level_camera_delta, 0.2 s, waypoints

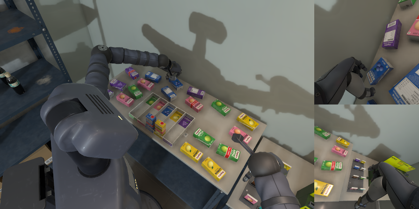R 351 671 256, 0 100 0, 87 0 49, 72, tips 15 -12 123, 16 105 124, 6 44 74, -10 40 66, -21 39 60. L 93 817 915, -15 95 29, -90 -1 -45, 37, tips 15 -11 124, 14 -82 126, 6 -43 74, -10 -40 66, -21 -39 59. Camera 877, -1 77 64, 100 1 0

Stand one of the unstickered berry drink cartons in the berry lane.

R500499500500500500499t500500500i500500500m500500501r499500500l501499500 L504518516502497501501i500500500m500500499r500500499l500500500
